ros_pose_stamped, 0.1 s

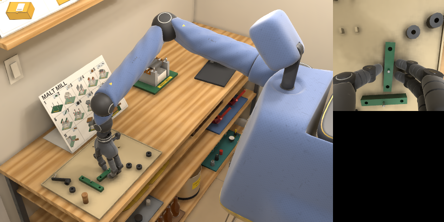R 676 156 30, 0 0 -100, -99 15 0, 27, tips 0 -25 175, 15 25 177, -15 24 177. Base. Camera -147 1031 1297, 41 -67 -63, -85 -53 1
pose: {position: {x: 0.6761, y: 0.1558, z: 0.0299}, orientation: {x: -0.653, y: 0.758, z: -0.001, w: 0.002}}
gripper: {position: 0.0267}
thumb: {thumb_x: 0.0000, thumb_y: -0.0247, thumb_z: 0.1753}
index: {index_x: 0.0152, index_y: 0.0246, index_z: 0.1772}
middle: {middle_x: -0.0152, middle_y: 0.0245, middle_z: 0.1771}
base: {forward: 0.0000, left: 0.0000, turn_left: 0.000}

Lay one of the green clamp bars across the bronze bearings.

pose: {position: {x: 0.6761, y: 0.1557, z: 0.0298}, orientation: {x: -0.653, y: 0.758, z: -0.001, w: 0.002}}
gripper: {position: 0.0328}
thumb: {thumb_x: 0.0000, thumb_y: -0.0284, thumb_z: 0.1760}
index: {index_x: 0.0152, index_y: 0.0275, index_z: 0.1778}
middle: {middle_x: -0.0152, middle_y: 0.0262, middle_z: 0.1774}
